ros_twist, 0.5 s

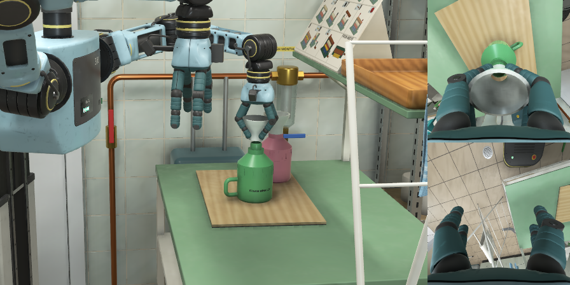R 391 -280 361, 0 0 -100, 0 100 0, 112, tips 19 -66 131, 19 66 131, -19 66 131, -19 -66 131. L 470 299 187, 0 0 -100, -99 11 0, 18, tips 20 18 129, 19 -17 130, -19 -15 129, -19 16 129. Base. Camera 578 -1491 632, -12 96 -26, 99 13 2

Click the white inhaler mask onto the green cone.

right_twist: {linear: {x: 0.000, y: 0.000, z: 0.000}, angular: {x: 0.00, y: 0.00, z: 0.00}}
right_gripper: {position: 0.112}
right_thumb: {thumb_x: 0.000, thumb_y: 0.000, thumb_z: 0.000}
right_index: {index_x: 0.000, index_y: 0.000, index_z: 0.000}
right_middle: {middle_x: 0.000, middle_y: 0.000, middle_z: 0.000}
right_ring: {ring_x: 0.000, ring_y: 0.000, ring_z: 0.000}
left_twist: {linear: {x: 0.000, y: 0.001, z: -0.059}, angular: {x: 0.00, y: 0.00, z: 0.00}}
left_gripper: {position: 0.003}
left_thumb: {thumb_x: 0.000, thumb_y: 0.000, thumb_z: 0.000}
left_index: {index_x: 0.000, index_y: 0.000, index_z: 0.000}
left_middle: {middle_x: 0.000, middle_y: 0.000, middle_z: 0.000}
left_ring: {ring_x: 0.000, ring_y: 0.000, ring_z: 0.000}
cmd_vel: {linear: {x: 0.000, y: 0.000}, angular: {z: 0.000}}
